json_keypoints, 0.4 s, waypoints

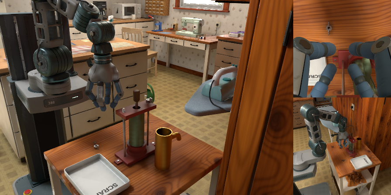R 465 99 188, 0 0 -100, 68 73 0, 36, tips 0 -27 157, 28 0 157, 0 27 157, -27 0 157. Camera 1190 -279 564, -72 57 -40, 62 79 2
{"arm": {"points": [464.9, 99.0, 308.3, 446.0, 78.6, 188.3, 483.9, 119.4, 188.4], "thumb": [0.0, -27.3, 157.2], "index": [28.1, 0.0, 157.2], "middle": [0.0, 27.4, 157.3], "ring": [-27.4, 0.0, 157.5]}}

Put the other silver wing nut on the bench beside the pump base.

{"arm": {"points": [504.1, 194.5, 404.0, 484.3, 174.7, 284.0, 523.1, 214.9, 284.0], "index": [27.8, 0.0, 157.1], "middle": [0.0, 27.5, 157.2], "ring": [-27.3, 0.0, 157.5]}}
